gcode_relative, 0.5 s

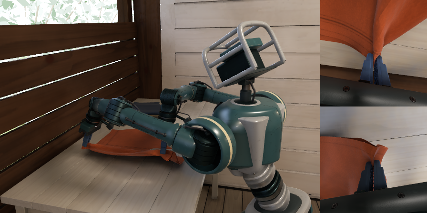R 270 171 920, 5 17 -98, -56 82 11, 4. L 682 256 862, 34 18 -92, -39 92 3, 5. Base. Camera -404 901 1395, 66 -70 -29, -74 -68 -3

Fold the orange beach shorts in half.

T1 G91 G1 X16.8 Y-40.9 Z65.0 A1.9 B6.9 C-7.7 S0.0
T2 G91 G1 X6.8 Y-17.6 Z30.5 A2.5 B-2.8 C-2.2 S0.0
